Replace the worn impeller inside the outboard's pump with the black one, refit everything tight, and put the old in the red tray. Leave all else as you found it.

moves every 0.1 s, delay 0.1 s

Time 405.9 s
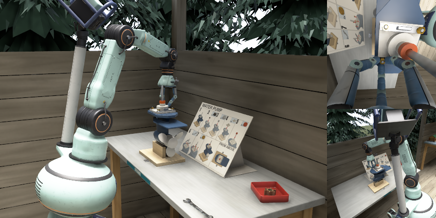C512 R499585682496599488400495498012t500488647i512510646m488506647e449500623

Rt500501499i502498500m502499499
Rt500504497i496495498m506496496
Rt500508495i491492495m511493493
Rt500510494i489491493m514492491
Rt500510495i490492494
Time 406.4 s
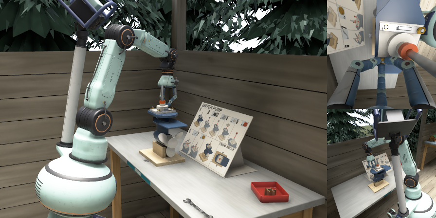C512 R499585682496599488400495498008t500490646i511509645m490505647e449500623

R500501499498513498500
R500501499496536496500
R500501499494551494500i490493495
R501501499492555493500i490494495
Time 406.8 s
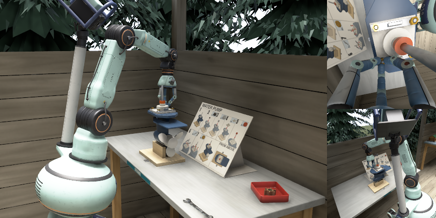C512 R499585682495599486405500532007t500490646i511508645m490505646e449500624

R500501499493556492500
R500502499497556491500i490497495m511490492
R499502499500557490500t500507496i493500498m510491493
R499503499501557490500t500503499i496502500m506493496
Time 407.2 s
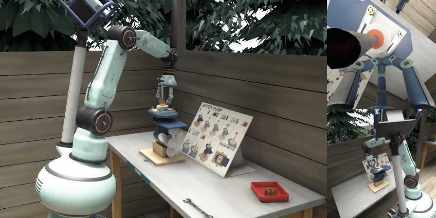C512 R499584682494599484460512591002t500495644i510505644m492505645e451501625

R499503499501557490500t500501500i496498499m507496497
R500504499499556492500t500502499i496498498m508497496
R500504500498557493500t500501500i499500500m505498498
R500504500497557493500i498500499m505497497
